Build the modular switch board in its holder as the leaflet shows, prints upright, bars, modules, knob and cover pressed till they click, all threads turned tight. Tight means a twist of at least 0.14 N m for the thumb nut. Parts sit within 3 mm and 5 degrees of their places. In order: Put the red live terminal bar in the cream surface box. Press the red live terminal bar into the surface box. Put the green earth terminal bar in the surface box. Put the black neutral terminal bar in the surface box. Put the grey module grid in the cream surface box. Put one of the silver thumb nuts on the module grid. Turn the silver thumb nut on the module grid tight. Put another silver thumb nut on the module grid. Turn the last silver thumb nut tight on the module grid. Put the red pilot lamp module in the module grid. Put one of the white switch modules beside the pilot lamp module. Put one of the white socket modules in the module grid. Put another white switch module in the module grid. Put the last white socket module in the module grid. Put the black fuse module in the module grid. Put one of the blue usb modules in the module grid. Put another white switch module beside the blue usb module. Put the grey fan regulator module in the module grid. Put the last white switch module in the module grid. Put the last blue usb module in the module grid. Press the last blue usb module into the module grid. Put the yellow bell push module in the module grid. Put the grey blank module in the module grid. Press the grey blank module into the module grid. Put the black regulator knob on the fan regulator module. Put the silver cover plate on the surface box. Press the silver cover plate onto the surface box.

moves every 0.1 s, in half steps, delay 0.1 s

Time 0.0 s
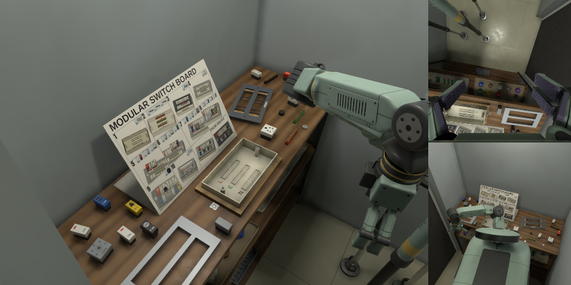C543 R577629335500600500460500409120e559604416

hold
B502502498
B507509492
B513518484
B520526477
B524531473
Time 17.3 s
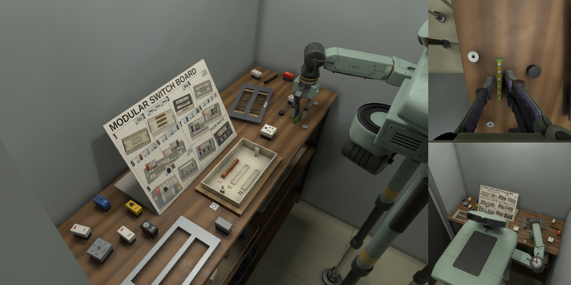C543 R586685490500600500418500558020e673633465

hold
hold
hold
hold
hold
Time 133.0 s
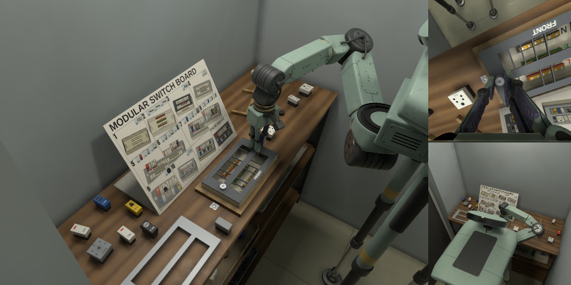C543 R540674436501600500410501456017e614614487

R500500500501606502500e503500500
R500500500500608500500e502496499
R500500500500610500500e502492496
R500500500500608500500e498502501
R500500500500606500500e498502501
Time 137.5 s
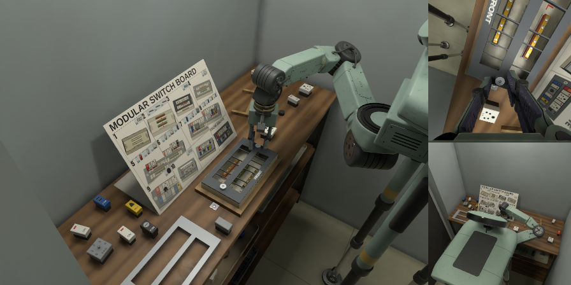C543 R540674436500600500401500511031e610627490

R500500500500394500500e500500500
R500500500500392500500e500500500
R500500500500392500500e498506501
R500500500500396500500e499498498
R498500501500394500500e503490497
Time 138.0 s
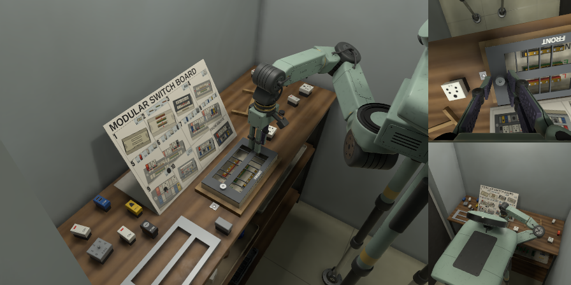C543 R540674436500600500445500416031e610628490

R498500501500394500500e502496499
R500500500500392500500
R500500500500402500482
R500500500500434500500
R500500500500478500500
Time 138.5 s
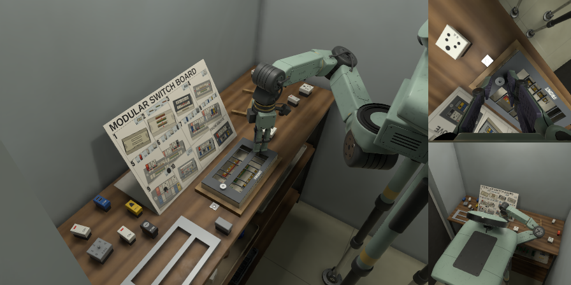C543 R540674436500600500526500403027e609632491

R500500500502538499500e509474498
R500500500502584499500
R500500500500604500500
R500500500498608501494
R502500499500608500500e522446486
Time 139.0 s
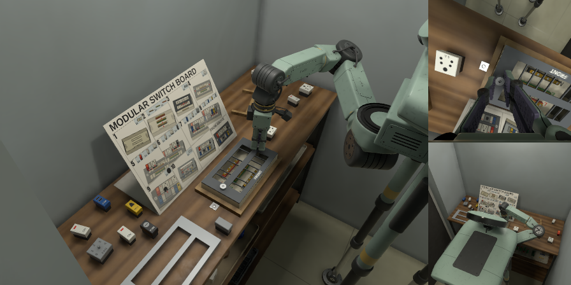C543 R540674436500600500470500405017e611626490

R502500499500608500500
R500500500500608500500
R500500500500606500500e508482493
R500500500500606500500e500506503
R500500500500608500500e501502502
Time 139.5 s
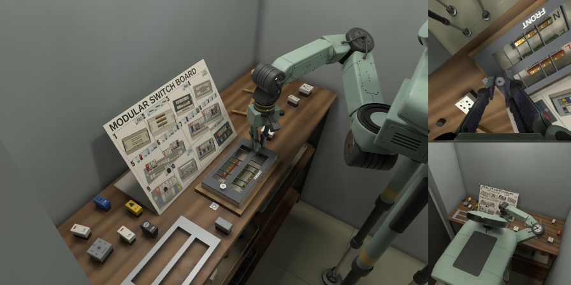C543 R540674436500600500403500475017e615614486

R500500500500606500500e500506503
R500500500501608502500e500502500
R499502498501608502500e498502501
R500502500500608500500e500494497
R500502500500608500500e502496499
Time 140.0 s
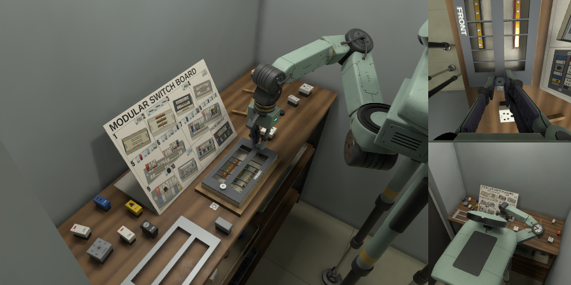C543 R540674436500600500434500575017e615614486

R500500500500608500500e498504501
R499500498500606500500e500500500
R498500501500608500500e498504501
R498500501500606500500e498502501
R498502501500606500500e498502501
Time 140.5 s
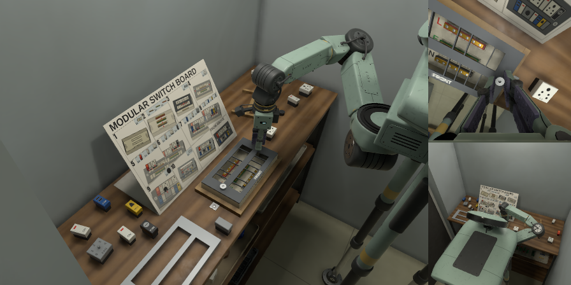C543 R540674436500600500520500598017e615615487

R500500500500608500500e498504501
R500500500500608500500e502498499
R500502500500606500500e500496497
R500500500500606500500e500494497
R500500500500608500500e498504501
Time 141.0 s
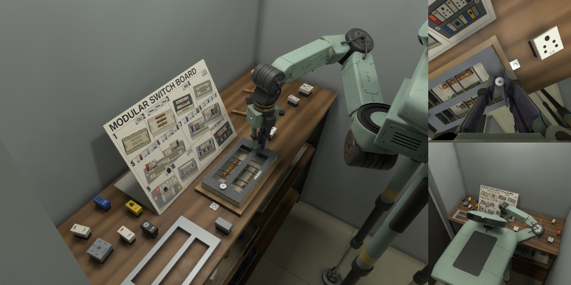C543 R539674436500600500597500526017e615614486

R500502500500606500500e502492496
R500500500500608500500
R500500500502602499500e513452481
R500500500500564500500
R498500501500520500500
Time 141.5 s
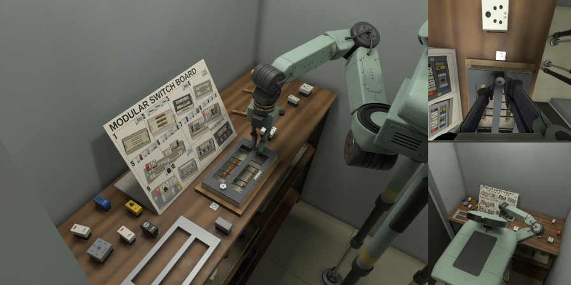C543 R540674436500600500584500445017e616608484

hold
R500500500500500500500
R500500500500500500514
R500500500500498500500
R500500500500488500500
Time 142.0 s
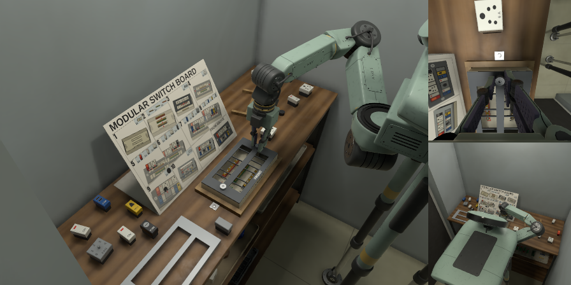C543 R539674436500600500581500442021e616607483

R500500500500452500500
R500500500500414500500
R500502500500398500500
R500502497500394500500e481558521
R499500498500392500500
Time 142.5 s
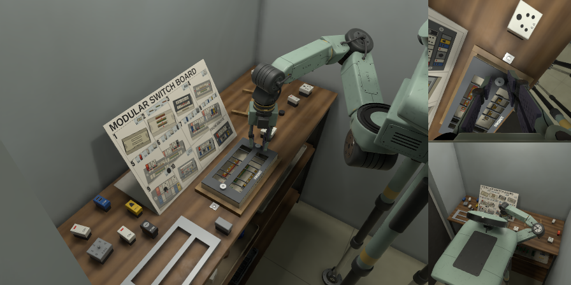C543 R540674436500600500599500512031e613618488

R500500500500392500500
R500500500500394500500
R502500499500394500500e490520503
R500500500500392500500e493510501
R500500500502396499500e497496500
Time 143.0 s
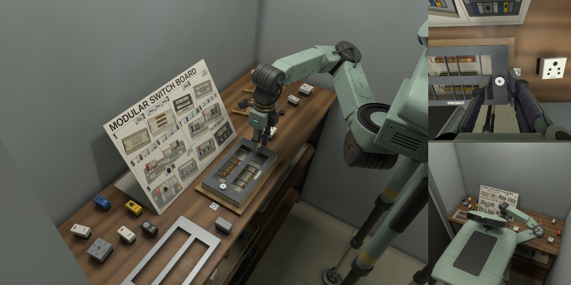C543 R540674436500600500543500590031e610627490

R500500500500392500500e497502500
R502500499500392500500e502496499
R502502499500394500500e498506501
R500500500500394500500e503498500
R500500500500392500500e498506501
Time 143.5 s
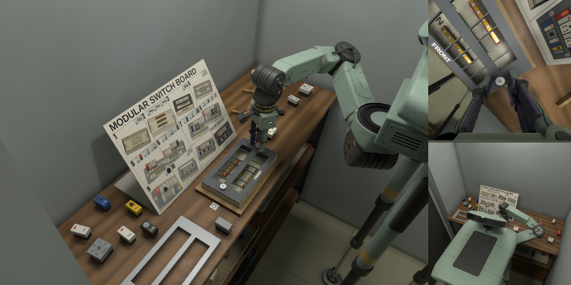C543 R540674436500600500455500589031e610628490

R501500502500396500500e500496497
R500500500500394500500e497504500
R501500502500392500500e503494497
R500500500499394498500e503496500
R500500500500394500500e502494499
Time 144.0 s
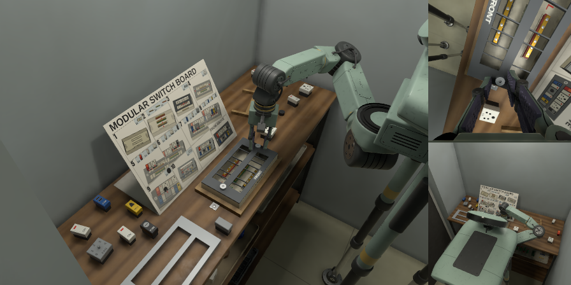C543 R540674436500600500400500501031e611627490

R500500500500394500500e498504501
R501500502500396500500e502498499
R498500501500396500500e498506501
R498500501500394500500e500498500
R500500500500392500500e497502500
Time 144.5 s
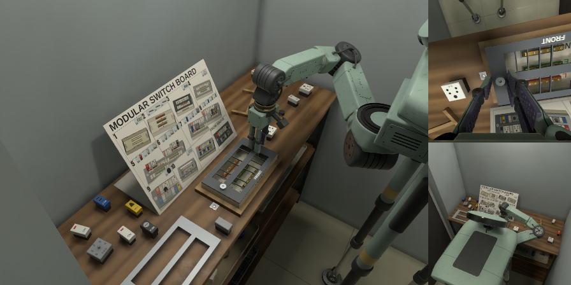C543 R540674436500600500444500417031e611628490

R500500500500392500500e502496499
R500500500500392500500
R498500501500400500482e487532506
R500500500500436500500
R500500500500480500500
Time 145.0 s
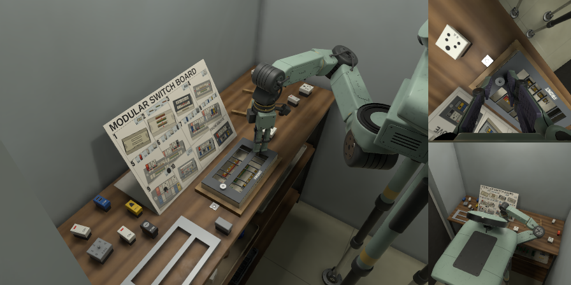C543 R540674436500600500528500404024e609632491

R500500500500538500500
R500500500500584500500
R500500500500602500500
R502500499500608500494e520444486
R500500500500610500500
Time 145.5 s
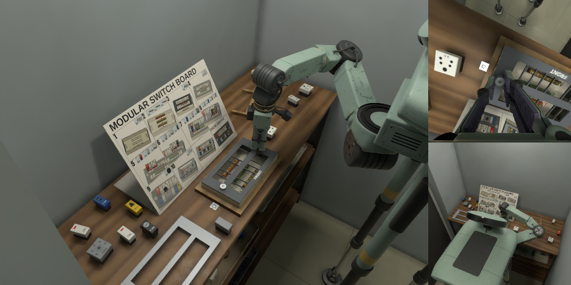C543 R540674436500600500461500408017e612623489

R500500500500608500500
R500500500500608500500e509470489
R502500499500606500500e508484493
R502500499500608500500e503494497
R500500500500608500500e503494497
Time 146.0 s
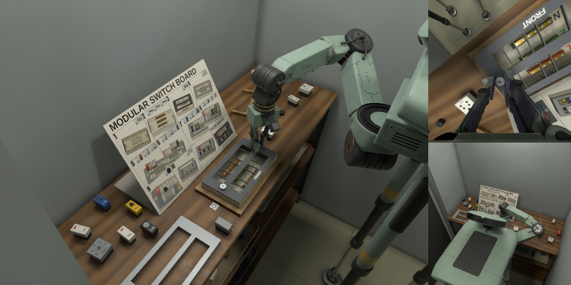C543 R540674436500600500401500484017e615615487

R500500500500610500500e498504501
R500500500501608502500e500502500
R499502498501606502500e498502501
R499500498500608500500e497504503
R500500500500608500500e500500500
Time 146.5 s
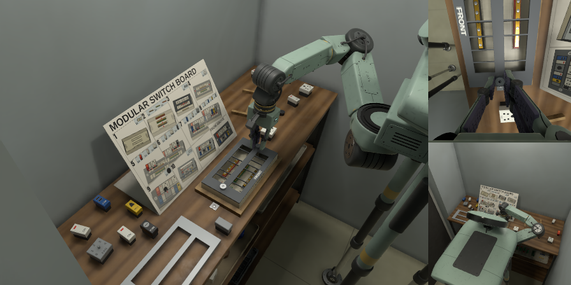C543 R540674436500600500434500575017e614615487

R498502501500608500500e498506501
R500500500500608500500e503494497
R500500500500610500500e500498500
R500500500500608500500e502496499
R498502501500606500500e500500500
